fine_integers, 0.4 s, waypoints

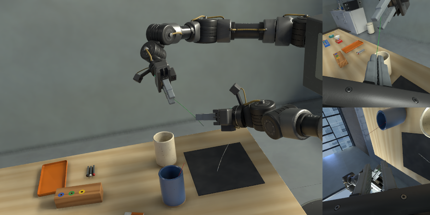R 667 -161 262, 6 88 -47, -10 -46 -88, 20. L 611 -60 221, 63 -75 -20, -75 -52 -41, 1. Camera 1015 904 812, -25 -85 -46, -93 34 -12
66738,-16059,26153,-20569,1350,-2,2001,61093,-5986,22107,17773,-13576,17893,96

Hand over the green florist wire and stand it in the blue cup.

66728,-16070,26170,-20571,1353,-3,1551,61086,-5968,22111,17773,-13574,17894,507
